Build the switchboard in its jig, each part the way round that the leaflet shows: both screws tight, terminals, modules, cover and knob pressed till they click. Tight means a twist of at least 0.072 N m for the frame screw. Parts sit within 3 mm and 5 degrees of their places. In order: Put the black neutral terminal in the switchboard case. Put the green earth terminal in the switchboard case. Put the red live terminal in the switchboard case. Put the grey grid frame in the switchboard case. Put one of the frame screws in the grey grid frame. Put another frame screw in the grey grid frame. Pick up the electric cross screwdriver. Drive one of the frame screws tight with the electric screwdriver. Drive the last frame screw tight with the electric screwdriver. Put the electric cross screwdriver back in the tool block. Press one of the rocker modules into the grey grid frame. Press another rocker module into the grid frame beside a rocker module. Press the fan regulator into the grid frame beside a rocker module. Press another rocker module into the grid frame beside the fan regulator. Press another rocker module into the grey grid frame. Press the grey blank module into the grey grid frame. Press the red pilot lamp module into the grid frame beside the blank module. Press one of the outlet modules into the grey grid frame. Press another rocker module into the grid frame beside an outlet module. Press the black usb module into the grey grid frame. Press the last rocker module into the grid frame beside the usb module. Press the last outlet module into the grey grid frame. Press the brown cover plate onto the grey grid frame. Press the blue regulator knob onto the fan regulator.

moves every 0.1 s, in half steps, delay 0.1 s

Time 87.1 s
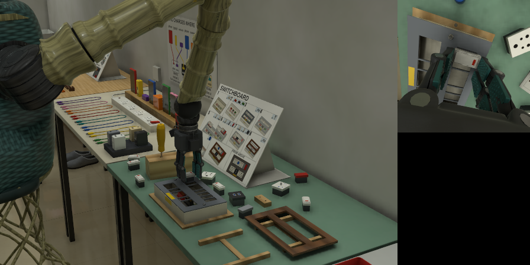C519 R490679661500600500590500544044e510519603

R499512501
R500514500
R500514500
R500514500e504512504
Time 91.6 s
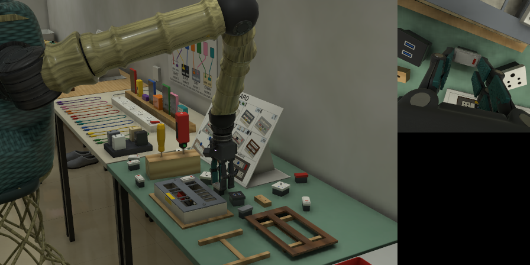C519 R517689666500600500451500587044e522541587

R497482500500506500500e499492493
R497462500500516500500e496478484
R492444497500540500500e489458486
R482438493499566501500e483446488
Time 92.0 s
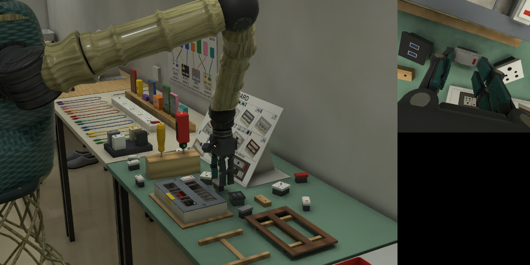C519 R517682665500600501465499594044e521535585

R471442490499582501500e480442494
R459452486499588501500e477444502
R454466484499588499500e476446509
R448476481499586499500
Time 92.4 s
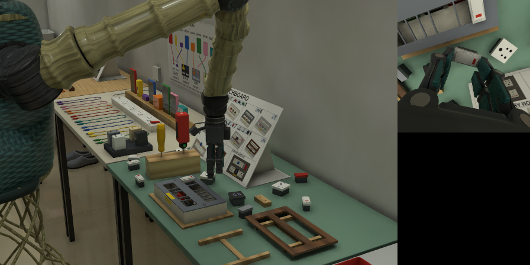C519 R509672662500600500528500596044e516523585

R447482479499586501500
R445488481500584503500e475456526
R445496481500574500500e477464531
R451502481500562500500
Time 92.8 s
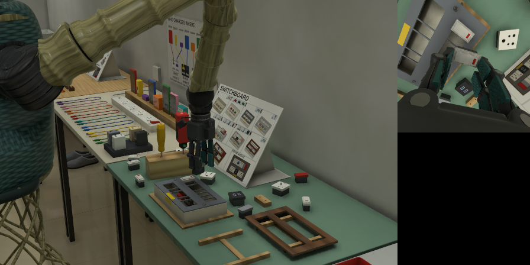C519 R497669658501600500578499562044e510513591

R465514487499542501500
R483524494499524501500
R494522500
hold
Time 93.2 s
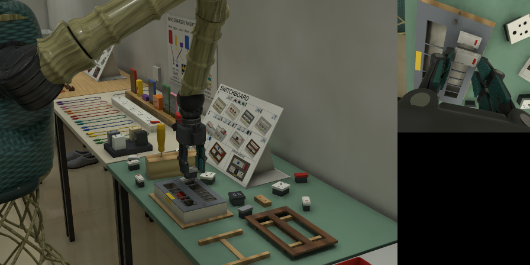C519 R492673656500600500590500544044e508512597

hold
R499496499
hold
hold
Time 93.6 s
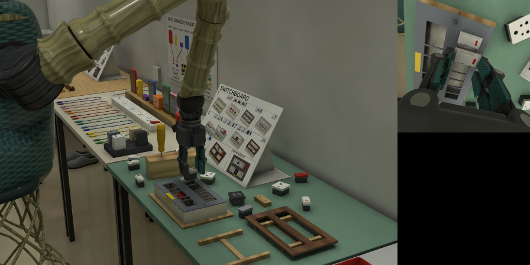C519 R492673656500600500590500544044e508512597

R500502500
R499506501
R499508501
R499508501
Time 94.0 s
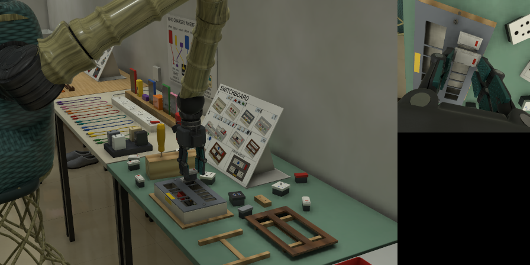C519 R492674656500600500590500544044e508513598

R500510500
R500510500
R500510500
R499510501
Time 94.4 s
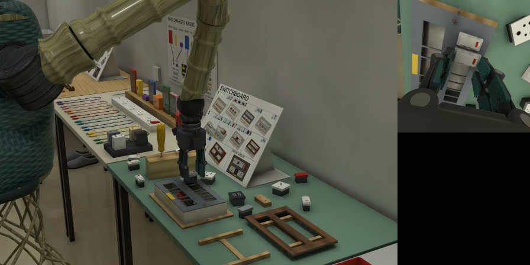C519 R492676656500600500590500544044e509514600

R497510500
R499510499
R500510500
R500510500e506510500
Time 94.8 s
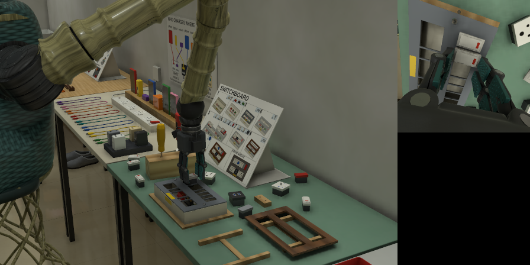C519 R492679656500600500590500544044e509516601

R499510501
R499512501
R499514501
R499512501
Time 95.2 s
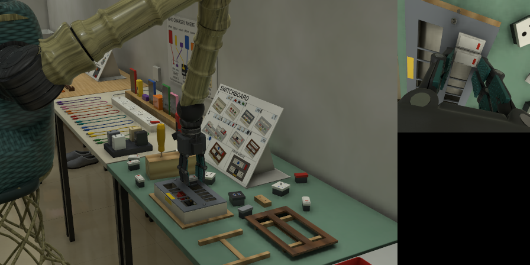C519 R492681656500600500590500544044e510517602

R499512501
R499516501
R499518501
R499520501
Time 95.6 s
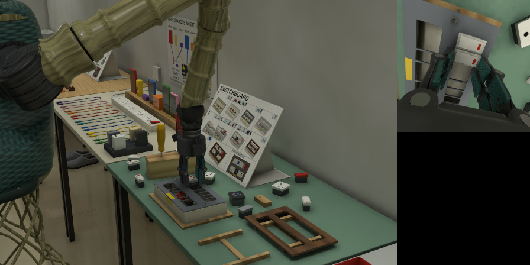C519 R492682656500600500590500544044e510518603

R499518501
R500500500
hold
R500500503
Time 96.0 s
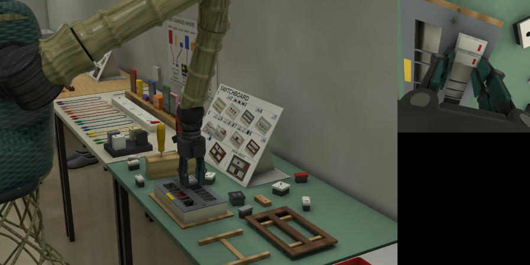C519 R492683656500600500590500544044e510518604

hold
hold
hold
R499500501500500500510
R499500501500500500508
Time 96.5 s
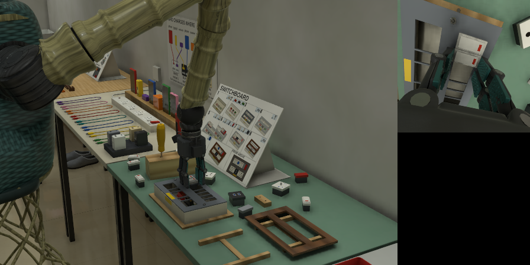C519 R492683656500600500590500544044e509518604

hold
hold
R500496500
R503480500500502500500
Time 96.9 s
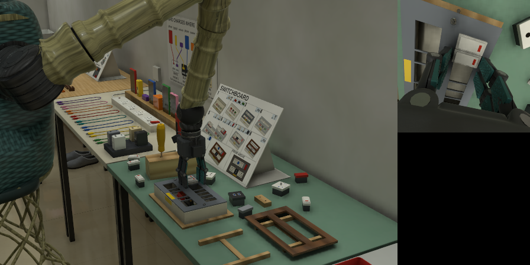C519 R492683656500600500590500544052e509518604

R508464500500506500504
R532454502500518500500e502478451
R564452506500530500506e510488435
R599464508500542500500e515502435
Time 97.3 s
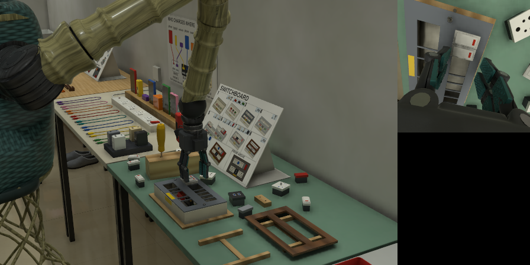C519 R497674657500600500593500536058e510514594

R620478509500554500500e518516447
R627488511500562500500
R630494511500566500500
R628500513500566500500e517532489
